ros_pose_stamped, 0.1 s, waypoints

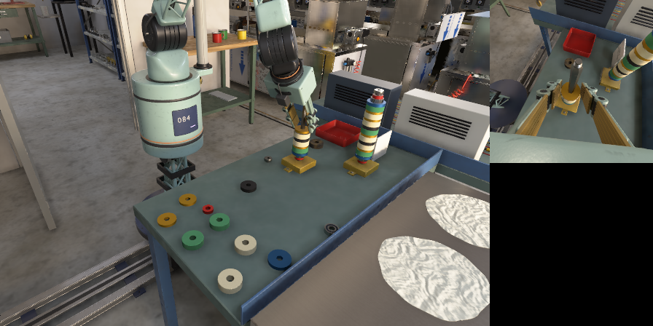R 651 141 169, -11 56 -82, 98 19 -1, 51. Camera 1252 -669 609, -63 58 -52, 67 74 2
pose: {position: {x: 0.6515, y: 0.1415, z: 0.1692}, orientation: {x: -0.609, y: -0.734, z: -0.189, w: 0.234}}
gripper: {position: 0.0513}

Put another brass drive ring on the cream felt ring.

pose: {position: {x: 0.6514, y: 0.1411, z: 0.1667}, orientation: {x: -0.609, y: -0.734, z: -0.193, w: 0.231}}
gripper: {position: 0.0424}
